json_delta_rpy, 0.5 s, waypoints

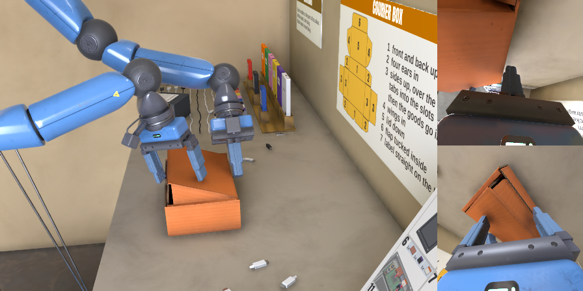R 512 -76 102, 24 3 -97, -89 40 -21, 94. L 636 -26 75, 8 -61 -79, 99 11 1, 0. Base. Camera 614 -985 557, -2 92 -40, 100 -1 -6

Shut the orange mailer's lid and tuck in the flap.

{"right": {"position": {"x": -29.9, "y": -4.4, "z": -14.8}, "rotation": {"roll": -0.6, "pitch": 11.1, "yaw": -0.6}}, "left": {"position": {"x": -2.4, "y": 105.0, "z": 41.3}, "rotation": {"roll": -8.5, "pitch": 7.6, "yaw": 13.8}, "grip": 0.13}, "base": {"forward": 0.0, "left": -0.1, "turn_left": 0.0}}
